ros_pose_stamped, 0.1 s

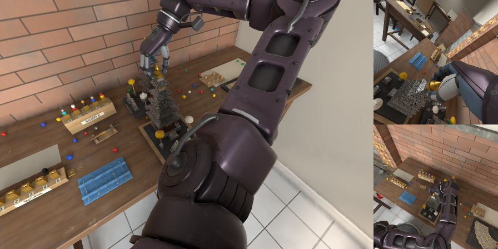R 262 -475 1060, 0 -1 -100, 68 74 -1, 22, tips 13 21 105, 20 57 105, 6 55 105, -8 33 55, -18 32 50. Base. Head -75 49. Camera 70 -79 1328, 17 -63 -75, -97 -26 0
pose: {position: {x: 0.2623, y: -0.4747, z: 1.0604}, orientation: {x: 0.363, y: 0.932, z: -0.003, w: 0.000}}
gripper: {position: 0.0224}
thumb: {thumb_x: 0.0131, thumb_y: 0.0215, thumb_z: 0.1047}
index: {index_x: 0.0198, index_y: 0.0574, index_z: 0.1053}
middle: {middle_x: 0.0055, middle_y: 0.0554, middle_z: 0.1054}
ring: {ring_x: -0.0082, ring_y: 0.0334, ring_z: 0.0551}
little: {little_x: -0.0180, little_y: 0.0324, little_z: 0.0499}
base: {forward: 0.0000, left: 0.0000, turn_left: 0.000}
head: {pan: -1.311, tilt: 0.852}

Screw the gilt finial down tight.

pose: {position: {x: 0.2612, y: -0.4752, z: 1.0600}, orientation: {x: 0.545, y: 0.838, z: -0.003, w: 0.000}}
gripper: {position: 0.0051}
thumb: {thumb_x: 0.0131, thumb_y: 0.0291, thumb_z: 0.1027}
index: {index_x: 0.0198, index_y: 0.0530, index_z: 0.1043}
middle: {middle_x: 0.0055, middle_y: 0.0536, middle_z: 0.1042}
ring: {ring_x: -0.0082, ring_y: 0.0334, ring_z: 0.0521}
little: {little_x: -0.0170, little_y: 0.0324, little_z: 0.0479}
